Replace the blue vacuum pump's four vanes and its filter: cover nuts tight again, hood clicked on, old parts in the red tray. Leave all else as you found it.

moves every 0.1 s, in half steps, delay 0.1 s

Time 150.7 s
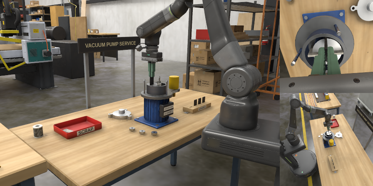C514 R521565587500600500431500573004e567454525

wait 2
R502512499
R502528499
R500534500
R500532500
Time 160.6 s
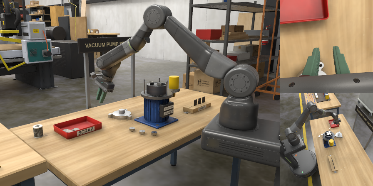C514 R451599594467594512436469570024e525490536

R580476575498500494500
R583476573500500493500
R587478567498502491500
R589480563497502492500
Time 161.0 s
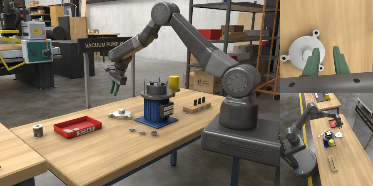C514 R469594610472595510435473571024e534486545

R591480562497500492500
R593480558497500492500
R596482553498500491500
R598484549498500491500
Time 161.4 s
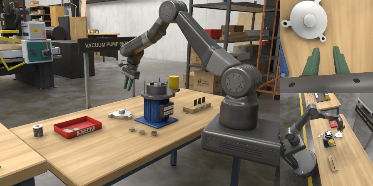C514 R488590624477597508434478572024e543483552

R600484545497500492500
R602486544498500494500
R604488540500500493500
R605490534498500491500
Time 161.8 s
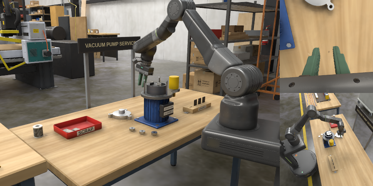C514 R511588634482598506433483572024e553480558

R607492528497500492500
R609492526497500492500
R611494522498500491500
R610500518498500491500
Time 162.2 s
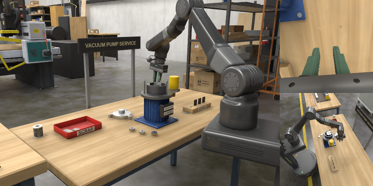C514 R534586641487599504432488572024e563478563

R611502512498500494500
R612504510498500494500
R612510504498500494500
R612516500497500492500
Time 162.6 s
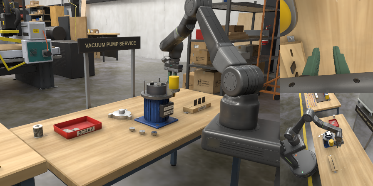C514 R558587644492600503431493572024e574476566

R610522494500500493500
R606530492500500493500
R600542488498500494500
R589554486498500494500
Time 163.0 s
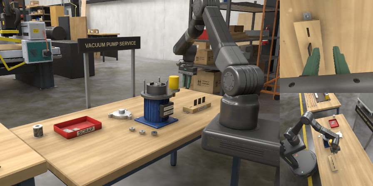C514 R582593643497600501431497572024e584476569

R565558487
R539554489500500497500
R520540493
R508524497499500498500
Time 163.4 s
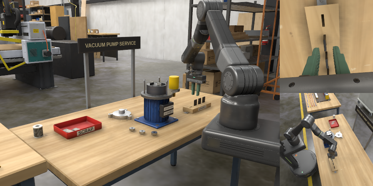C514 R594606640499600500431499572024e589481574

hold
R499500498
hold
hold
hold
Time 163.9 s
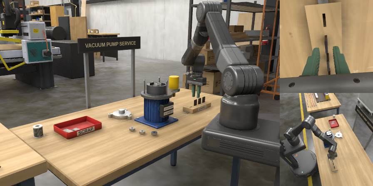C514 R594608640500600500431500572024e589483576

hold
R498498497
hold
R499498496
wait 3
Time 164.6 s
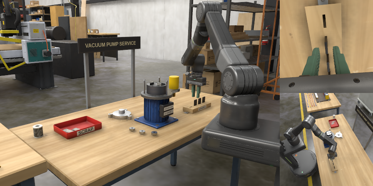C514 R594608640500600500431500572024e589482576

R500512497
R500526497
R500532497
R500528497502500499500
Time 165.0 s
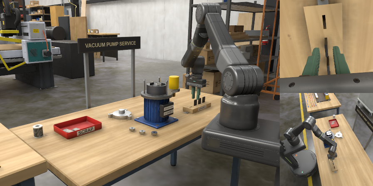C514 R594612640500600500431500572024e589484577

R500514497
R500504497
hold
R500498497500500500476
hold
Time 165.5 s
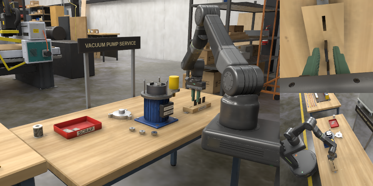C514 R594615640500600500431500572024e588486579

hold
hold
hold
hold
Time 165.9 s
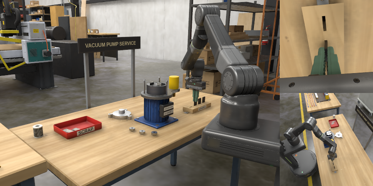C514 R594615640500600500431500572004e588486579

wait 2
R502476499
R500452497
R499438496
R498434491
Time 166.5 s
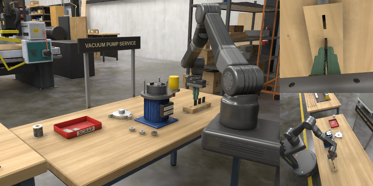C514 R594610640500600500431500572004e589483576

R494428472
R486422448
R475420432
R467424425
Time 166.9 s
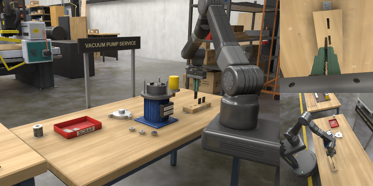C514 R592595634500600501431500572004e589472566

R460430422
R454434424
R447434428
R440436432
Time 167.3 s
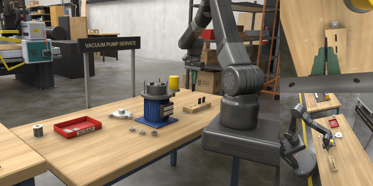C514 R584580618500600501431500572004e587459549

R433438435
R426442440
R419444448
R414448457
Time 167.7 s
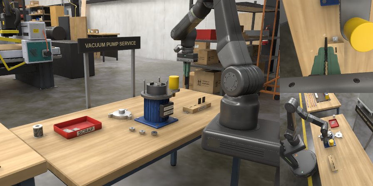C514 R569566605500600501431500572004e585451532

R407454464
R401460471
R399470480
R400484489
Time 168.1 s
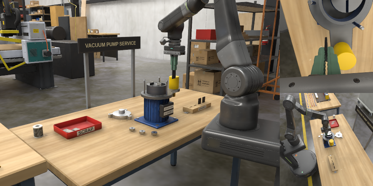C514 R549556597501600500431500572004e581449524

R422508498
R450526502
R478536501
R494534499
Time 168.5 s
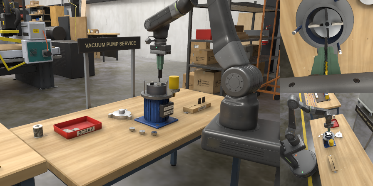C514 R532557596501600500431500572004e573453527

R502518499
hold
hold
hold
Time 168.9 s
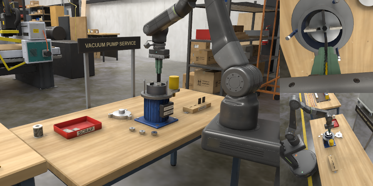C514 R531562596500600500431500572004e571454529

hold
R503500498
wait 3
R500500497
R500504497
R500506497
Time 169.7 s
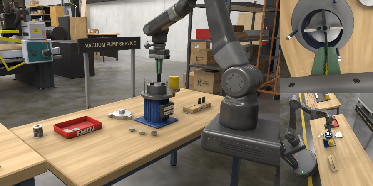C514 R531562596500600500431500572004e571454529

R502506499
R502506499
R502508499
hold
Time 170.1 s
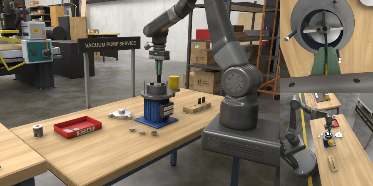C514 R531564596500600500431500572004e571454529

hold
R500498497
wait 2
R502514499
R502528499
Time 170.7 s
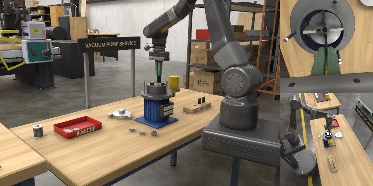C514 R531565596500600500431500572004e570454530

R502534499
R500534497
R500530497
R502524499501500502516
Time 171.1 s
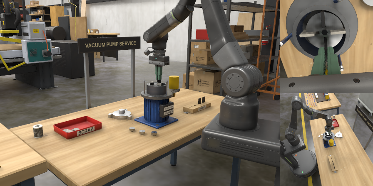C514 R531572596500600500431500572004e568456532

R502514499
hold
hold
hold
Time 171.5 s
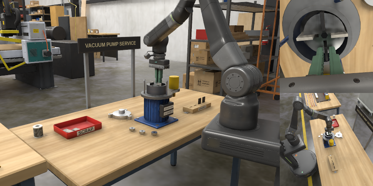C514 R531575596500600500431499572019e567457534

hold
hold
hold
R499484498500512500500
R495472496500528500500
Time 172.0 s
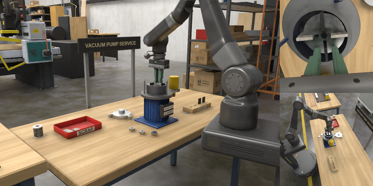C514 R531575596500600500431499572020e567457534

R489476496500554500500
R485488496500576500500
R483494497500586500500
R483494497500588500500
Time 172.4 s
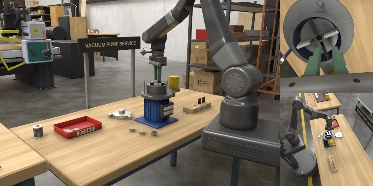C514 R529571596500600500463500593020e567457532

R484496495500590500500
R484498495500590500500
R482498496500588500500
R483498497500582500500
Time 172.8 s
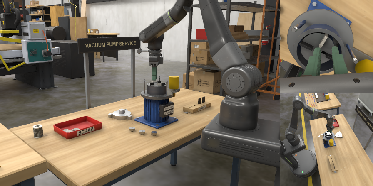C514 R525570596500600500528500596020e565457532

R488504497500566500500
R490510497500546500500
R495518496501524502500
R499524498501506502480
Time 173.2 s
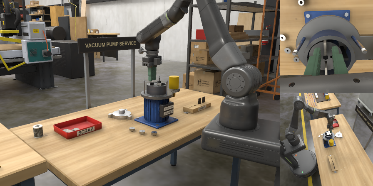C514 R522572595501600500570500571020e563459533

R502518499500500500500
R502506499
hold
hold
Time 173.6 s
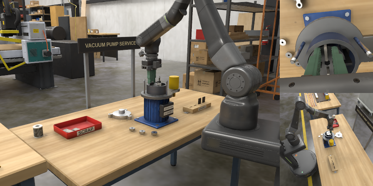C514 R522575595500600500573500569009e561460534

hold
hold
hold
R500476497
R500452497
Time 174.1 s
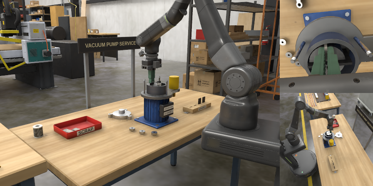C514 R522575595500600500573500569004e562460534

R502440499
R499438498
R490434493501504502500
R475434486501506504500
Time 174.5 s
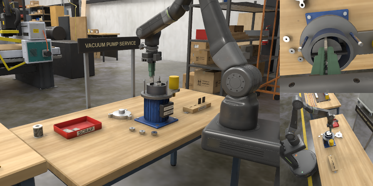C514 R522564595500600500573500569004e566456530

R445452473502510506500
R418474463502514506500
R404498454502516509500
R401512454501518512500
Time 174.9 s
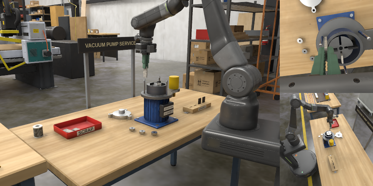C514 R510554590497600502578501563004e565455525

R401524454502520513500
R404530454502520513500
R405534456502520513500
R405538456501522514500
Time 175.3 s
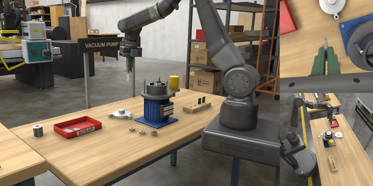C514 R488558581489599504586507551004e556458522

R406542457501522514500
R406544457501522514500
R409546458499522516500
R410548459499522516500
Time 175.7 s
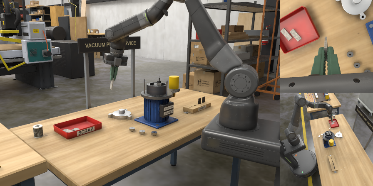C514 R467567572481598507592515537004e544464520

R412550461499522516500
R413554460498522514500
R413556460498520514500
R414558461498518514500
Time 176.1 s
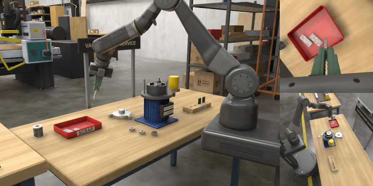C514 R448579563472596510595525521004e532473517

R418562463498518514500
R422564465498516514500
R429568468498514511500
R440568472497512510500
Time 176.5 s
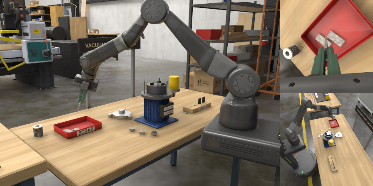C514 R429592555465593513594534508004e519486513

R461556484499508508500
R482538493499504506500
R497518500500502503500
hold
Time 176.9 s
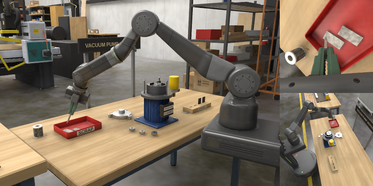C514 R419605550461591514592539501004e512497512

hold
hold
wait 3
R504496502
hold
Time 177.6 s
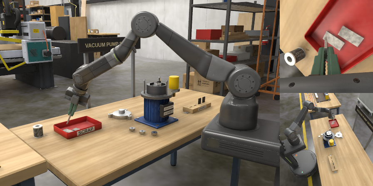C514 R419606551461591514592540501004e511498512

hold
hold
R502518499
R502538499
